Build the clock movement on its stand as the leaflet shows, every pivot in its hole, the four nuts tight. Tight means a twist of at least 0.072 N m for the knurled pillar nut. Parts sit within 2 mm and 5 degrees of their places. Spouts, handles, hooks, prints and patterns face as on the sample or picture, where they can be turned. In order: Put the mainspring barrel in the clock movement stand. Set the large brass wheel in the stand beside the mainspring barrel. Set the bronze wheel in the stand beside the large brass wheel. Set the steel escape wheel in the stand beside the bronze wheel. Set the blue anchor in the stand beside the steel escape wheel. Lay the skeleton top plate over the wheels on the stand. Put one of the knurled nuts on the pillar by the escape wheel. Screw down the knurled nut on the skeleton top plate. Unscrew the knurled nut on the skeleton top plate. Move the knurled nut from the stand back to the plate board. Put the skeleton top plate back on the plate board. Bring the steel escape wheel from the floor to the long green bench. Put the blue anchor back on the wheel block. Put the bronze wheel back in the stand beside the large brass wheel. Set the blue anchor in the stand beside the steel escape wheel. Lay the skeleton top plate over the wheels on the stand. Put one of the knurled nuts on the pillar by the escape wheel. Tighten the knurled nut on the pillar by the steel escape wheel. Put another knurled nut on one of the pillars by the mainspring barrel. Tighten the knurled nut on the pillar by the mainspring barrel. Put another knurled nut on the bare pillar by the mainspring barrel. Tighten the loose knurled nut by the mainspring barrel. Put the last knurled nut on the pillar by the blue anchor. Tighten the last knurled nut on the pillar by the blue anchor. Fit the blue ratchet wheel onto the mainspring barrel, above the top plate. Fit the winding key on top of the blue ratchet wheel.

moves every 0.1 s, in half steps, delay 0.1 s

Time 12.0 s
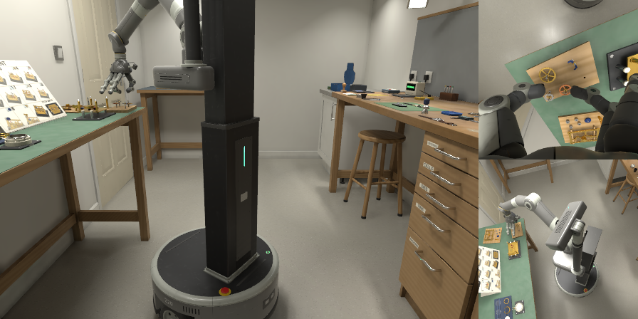C517 R343536689500600498458498409043t500466658i530625657m500532660r470625657e414418641

R503524511
R499514501
hold
hold
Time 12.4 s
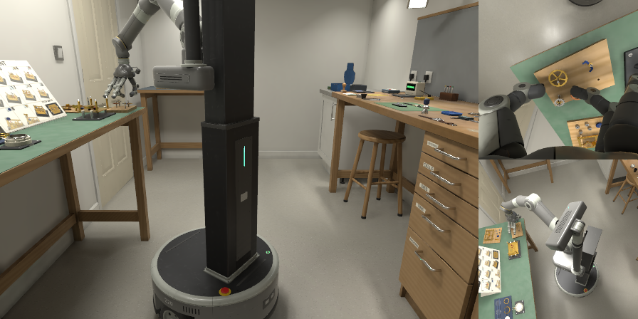C517 R344540691500600499457499410043t500466658i530625657m500532660r470625657e413420642

hold
R501514499
R503528497
R500534497
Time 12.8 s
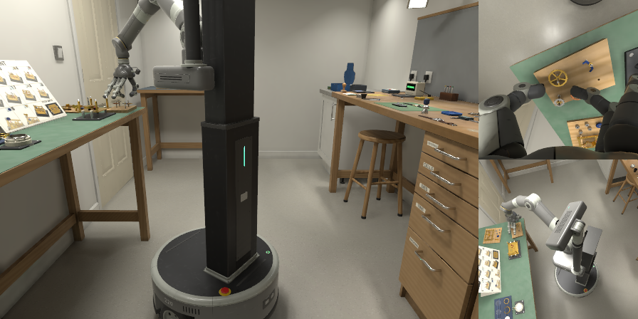C517 R344542691500600499457499410043t500466658i530625657m500532660r470625657e412422643

R499534499
R500528500
R500520500
R500510500
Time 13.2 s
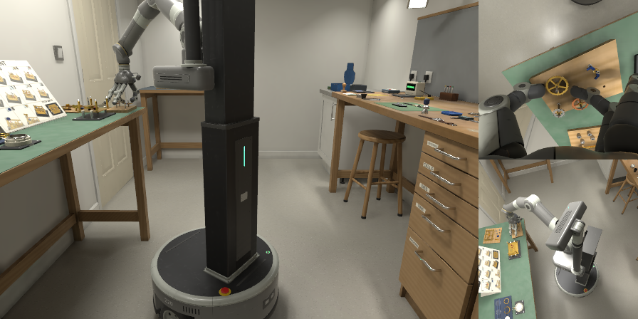C517 R344549691500600499457499410043t500466658i530625657m500532660r470625657e411425644

hold
hold
Rt500505500m500496500
Rt500506500m500495500
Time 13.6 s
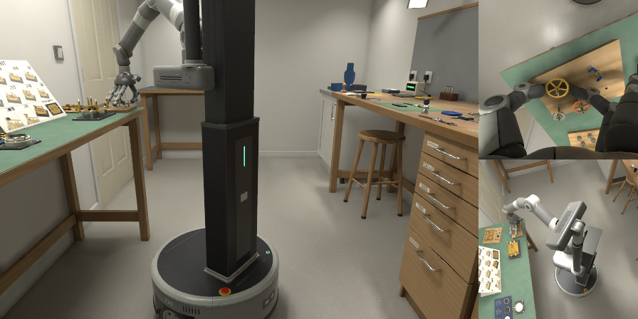C517 R344550691500600499457499410041t500466658i530625657m500531660r470625657e411425644

hold
Rt500504500m500495500
Rt500498500m500495500
Rt500499500m500499500
